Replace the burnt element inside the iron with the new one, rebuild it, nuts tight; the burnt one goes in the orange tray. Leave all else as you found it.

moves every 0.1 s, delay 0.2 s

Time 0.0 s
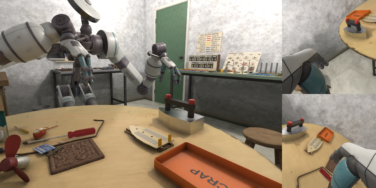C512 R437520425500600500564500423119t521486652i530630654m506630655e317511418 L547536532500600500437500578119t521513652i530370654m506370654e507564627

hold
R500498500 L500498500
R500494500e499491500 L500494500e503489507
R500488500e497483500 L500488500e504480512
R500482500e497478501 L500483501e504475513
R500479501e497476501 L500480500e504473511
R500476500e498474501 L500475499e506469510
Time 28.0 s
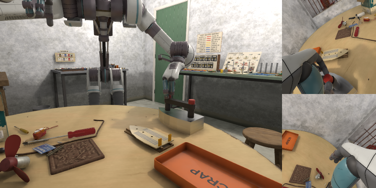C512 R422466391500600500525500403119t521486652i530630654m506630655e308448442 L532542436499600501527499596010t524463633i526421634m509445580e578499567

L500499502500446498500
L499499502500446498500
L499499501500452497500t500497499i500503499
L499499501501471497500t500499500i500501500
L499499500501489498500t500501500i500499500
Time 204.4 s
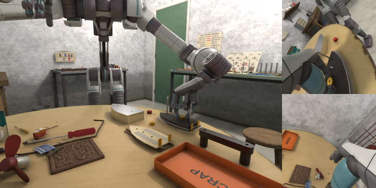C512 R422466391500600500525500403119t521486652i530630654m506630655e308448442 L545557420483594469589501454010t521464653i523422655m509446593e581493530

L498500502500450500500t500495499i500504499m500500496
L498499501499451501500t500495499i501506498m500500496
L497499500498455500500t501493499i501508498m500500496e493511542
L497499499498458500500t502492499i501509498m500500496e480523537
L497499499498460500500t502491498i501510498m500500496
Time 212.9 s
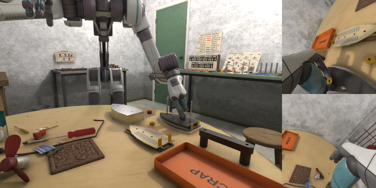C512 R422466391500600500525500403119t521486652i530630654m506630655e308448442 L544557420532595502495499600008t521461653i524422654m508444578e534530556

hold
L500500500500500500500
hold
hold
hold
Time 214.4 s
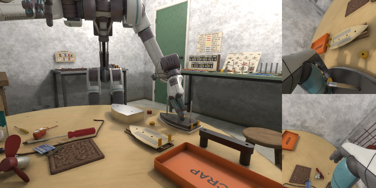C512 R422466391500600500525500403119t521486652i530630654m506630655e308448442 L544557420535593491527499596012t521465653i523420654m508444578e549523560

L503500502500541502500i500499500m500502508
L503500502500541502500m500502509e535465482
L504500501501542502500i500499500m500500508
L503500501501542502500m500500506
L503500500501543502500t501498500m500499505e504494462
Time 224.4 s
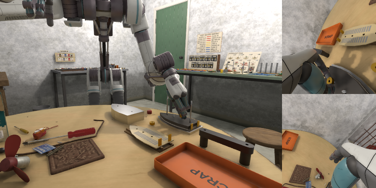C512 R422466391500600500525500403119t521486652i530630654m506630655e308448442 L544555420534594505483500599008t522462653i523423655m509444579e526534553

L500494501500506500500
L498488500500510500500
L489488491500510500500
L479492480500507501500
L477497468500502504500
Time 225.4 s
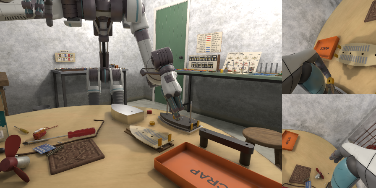C512 R421466391500600500525500403119t521486652i530630654m506630655e308448442 L534552402526597502493500600008t522462653i523423655m509444579e524533536

L501527494t500498499i500503499
L500519499t500501500i500499500
L500510501499500500500
Li500499500
Lt500501500i500499500
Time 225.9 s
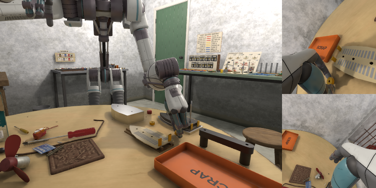C512 R422466391500600500525500403119t521486652i530630654m506630655e308448442 L534564393518598503488499599009t522463653i523422655m509444579e520533529

Lt500503500i499497500
Lt500506500i499494500m500501504
Lt500501500i500499500m500501508
L500491500t500503500i500497500m500502509
L500480500t500505500i499495500m500500508
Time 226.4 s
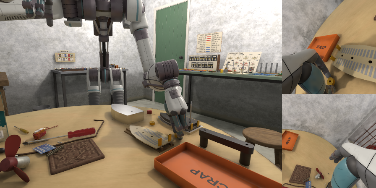C512 R422466391500600500525500403119t521486652i530630654m506630655e308448442 L534565393518598503488500599014t521466653i523418655m509445579e520533530

L501466500t500509500i499491500m499500506
L501457500t500511500i499489500m499500503
L500450499t500512500i499489500m500500503
L500448500500501501500t500512500i499489500
L502454508501507502500t500510500i500490500
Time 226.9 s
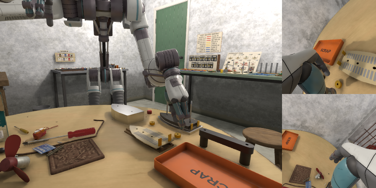C512 R422466391500600500525500403119t521486652i530630654m506630655e308448442 L534552393518598502488500599027t521475653i522409655m508446591e522532527

L505463517502516503500
L507481527502525505500
L509495534502531506500
L510503537503533507500e537490530
L510503536503533507500e534488525
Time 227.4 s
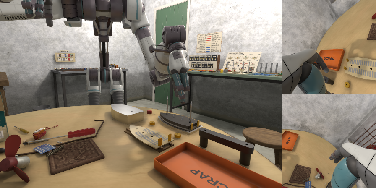C512 R421466391500600500525500403119t521486652i530630654m506630655e308448442 L536530400515599500510499599047t521488653i522396655m509446593e533527526

L509504535503533507500e531487521
L508504533503531507500
L507503526503524506500
L505503518502516504500
L503502509502509503500
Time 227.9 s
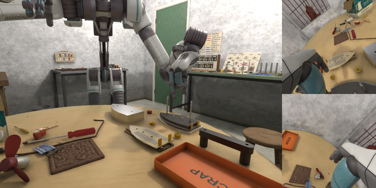C512 R422466391500600500525500403119t521486652i530630654m506630655e308448442 L540532419504600498565499576047t521488653i522396655m509446593e551521540

hold
hold
hold
hold
Lt500502500i500497500m499500504
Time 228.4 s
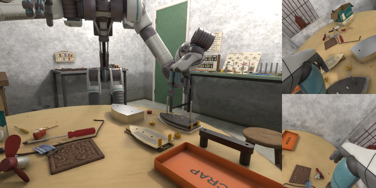C512 R422466391500600500525500403119t521486652i530630654m506630655e308448442 L541533424500600500577500564047t521488653i522396655m509446593e555519541

Lt500510501i502489501m498495524
Lt500518501i506485501m497470550
Lt500522499i507479499m498441555
Lt500516497i503486497m499431536
Lt500508498i503491498m499457512
Lm500476500
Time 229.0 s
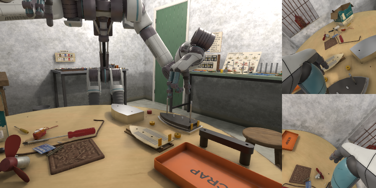C512 R422466391500600500525500403119t521486652i530630654m506630655e308448442 L541533424500600500576500564086t521506654i527379656m506420643e555519541

hold
hold
L500510500t500499501i500502501m500502500
L500521501t500496501i500505501m500505500
L500534501t500495501m500505500
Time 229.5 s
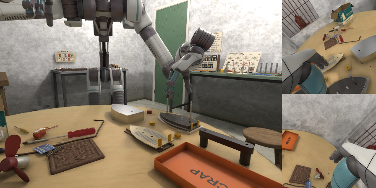C512 R422466391500600500525500403119t521486652i530630654m506630655e308448442 L541533424500600500576500564119t521514652i530370653m506370654e555519541

L500543500t500493501i500505500m500505500e487509510
L499548501t500491502i500504501m500502500e485510510
L499545501t500500501i500501500e487508508
L500534501t500499500i500503500m500504500
L500523501i500503499m500505500
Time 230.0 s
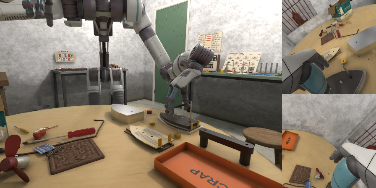C512 R422466391500600500525500403119t521486652i530630654m506630655e308448442 L541552424499600500576500564109t521507653i530377655m506377654e550522545

L500511500i500504500m500505500
Li500505500m500505500
Lt500499499i500506500m500505500
L500500500t500496500m500505500
Lt500495500i500505500m500505500
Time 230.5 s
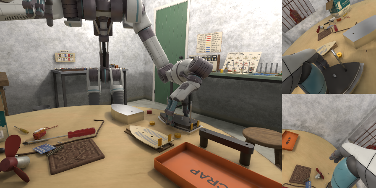C512 R422466391500600500525500403119t521486652i530630654m506630655e308448442 L541563424499600500576500564102t521505654i530382655m506382654e548524547

Lt500496500i500505500m500505500
Lt500496500i500501500m500500501
Lt500499500m500499500
Lt500490501i500507501m500504500
Lt501478501i500516500m500509499
Lt501469500i500522500m500512499
hold
Lt501470499m500512499
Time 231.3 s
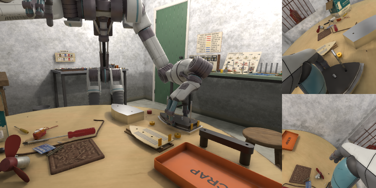C512 R422466391500600500525500403119t521486652i530630654m506630655e308448442 L541563424500600500576500564089t521498654i530389655m506388655e548524547

Li499521499
hold
L500498500
L500490500
L500479500
L501466499
L500456500
L500455500e508494492
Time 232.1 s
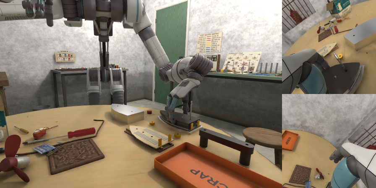C512 R422466391500600500525500403119t521486652i530630654m506630655e308448442 L541558424500600500576500564088t521497654i530390655m506388655e549524547

L500458500
L499461500
L498461500
L488467506
L476475512
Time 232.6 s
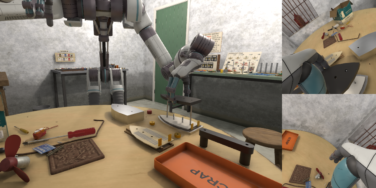C512 R422466391500600500525500403119t521486652i530630654m506630655e308448442 L541537424500600500576500564088t521498654i530390655m506388655e553520543

L463486519e488509511
L456493522e482513516
L453497524e482513518
L453497524e483511517
L453497524e482510517
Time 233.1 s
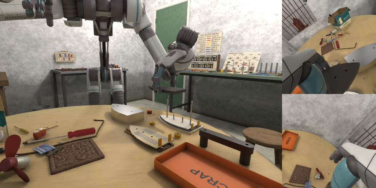C512 R422466391500600500525500403119t521486652i530630654m506630655e308448442 L524529433500600500576500565088t521498654i529390655m506388655e550522546

L453496524e481510516
L453497524e481510515
L453497524e480510514
L453496524500501500500e479509513
L453497524e479508513
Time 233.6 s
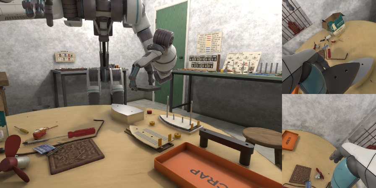C512 R422466391500600500525500403119t521486652i530630654m506630655e308448442 L499529446500600500576500565088t521498654i529390655m506388655e540528556

L454502524e477508516
L457510522e477508520
L465523518e480505525
L476536513e484502529
L488543507e490499528
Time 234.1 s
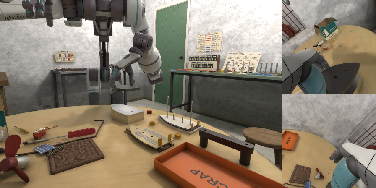C512 R422466391500600500525500403119t521486652i530630654m506630655e308448442 L475533458501600500577500564088t522498654i529390655m506388655e528532565

L496545503t500477500i500515500m501508499e494498523
L500535501t500492500i500505500m500503500e497498515
L501522500t500501500i500499500m500499500
L500507499
L500503501i500499500m500499500
